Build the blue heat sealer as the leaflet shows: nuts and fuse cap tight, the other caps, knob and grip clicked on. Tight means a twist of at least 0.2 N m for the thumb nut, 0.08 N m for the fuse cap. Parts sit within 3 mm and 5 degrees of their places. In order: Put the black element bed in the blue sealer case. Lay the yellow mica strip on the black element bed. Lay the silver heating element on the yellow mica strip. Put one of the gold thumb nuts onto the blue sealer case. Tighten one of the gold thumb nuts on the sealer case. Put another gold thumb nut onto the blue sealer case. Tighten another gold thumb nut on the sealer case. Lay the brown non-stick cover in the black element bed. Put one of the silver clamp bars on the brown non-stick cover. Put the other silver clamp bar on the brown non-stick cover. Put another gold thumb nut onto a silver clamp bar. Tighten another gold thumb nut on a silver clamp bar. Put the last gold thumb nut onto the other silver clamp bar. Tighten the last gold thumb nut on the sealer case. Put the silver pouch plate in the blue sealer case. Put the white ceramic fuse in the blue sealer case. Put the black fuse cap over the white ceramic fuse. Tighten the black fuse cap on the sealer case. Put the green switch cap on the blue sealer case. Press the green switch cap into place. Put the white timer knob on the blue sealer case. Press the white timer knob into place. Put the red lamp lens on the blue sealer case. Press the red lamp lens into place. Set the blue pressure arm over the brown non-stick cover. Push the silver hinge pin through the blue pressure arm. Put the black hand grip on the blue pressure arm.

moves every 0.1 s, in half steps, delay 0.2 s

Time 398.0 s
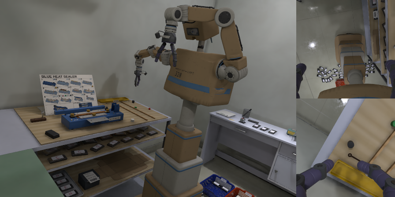C514 R487599753500600500471500404038t500473646i500527646e516510708 L524517523500600500442500581126t500575646i500426647e588452520

hold
hold
R505502498 L504502500
R505512498e498514501 L504512500e499512503
R503526497e499524498 L504528498e502528504
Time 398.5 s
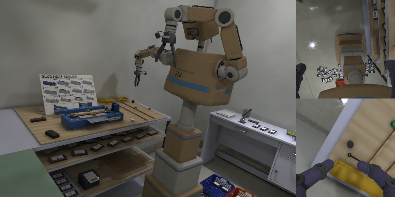C514 R487599752501600500471500404038t500473646i500527646e516511708 L524517524500600500442500581126t500575646i500426647e588452520

R503540497e497536499 L504542498e502540504
R504550498e497542499 L504552498e500544500
R504548498e497542499 L504548498e500542500
R504540498e497540499 L504542500e499542503
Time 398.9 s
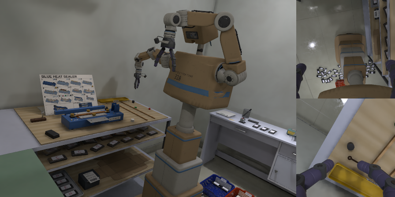C514 R487608752500600500471500404038t500473646i500527646e516517708 L524526523500600500442500581126t500575646i500426647e588459520

R504536498e497538499 L504538500e500540504
R504538498e497540497 L504540500e500542504
R504538498e497538497 L504538498e500542504
R502536499e497538497 L504538498e500540504
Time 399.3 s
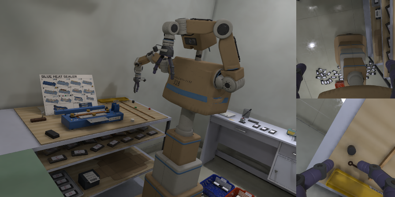C514 R487618752500600500471500404038t500473646i500527646e516525708 L524535523500600500442500581126t500575646i500426647e589468520

R504532498e497534497 L504534500e501540506
R503524497e498528496 L504524500e502538510
Re499514498
hold
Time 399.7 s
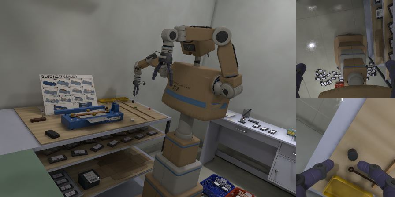C514 R487625752500600500471500404038t500473646i500527646e516531707 L524543524500600500442500581126t500575646i500426647e590476520

hold
hold
hold
R493522490
R487546480501500502500
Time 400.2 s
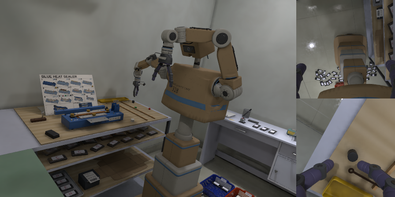C514 R487625752500600500471500404038t500473646i500527646e516531707 L524543523500600500442500581126t500575646i500426647e590477521

R485556481
R492550486
R496534491
R501516497
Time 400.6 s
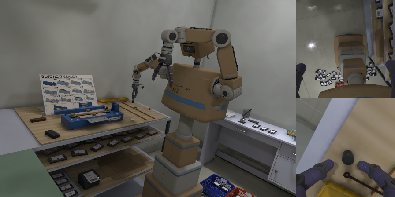C514 R484635749500600500471500404038t500473646i500527646e514538707 L524543524500600500442500581126t500575646i500426647e590477521

R504506498
hold
hold
hold
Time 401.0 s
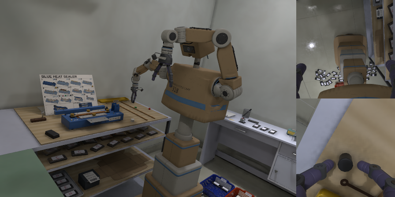C514 R484639749500600500471500404038t500473646i500527646e514540707 L524543523500600500442500581126t500575646i500426647e590476521

hold
hold
R504494498
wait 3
Rt500505500i500496500
hold
R505496498t500505500i500496500
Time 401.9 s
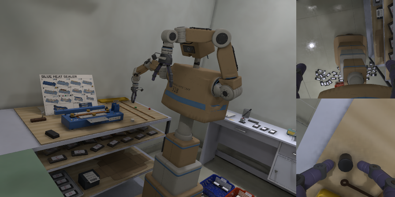C514 R484639749500600500471500404038t500473646i500527646e514539707 L524543523500600500442500581126t500575646i500426647e590477521

Rt500505500i500496500
Rt500505500i500496500
Rt500505500i500496500
Rt500505500i500496500
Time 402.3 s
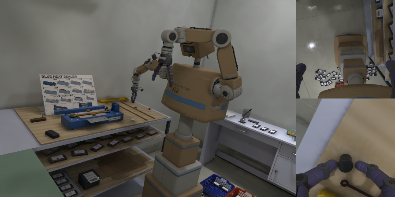C514 R484639749500600500471500404026t500479646i500522646e514539707 L524543523500600500442500581126t500575646i500426647e590477521

Rt500503499i500496499
Rt500508497i500487496
Rt500513494i500479491
Rt500514494i500478491
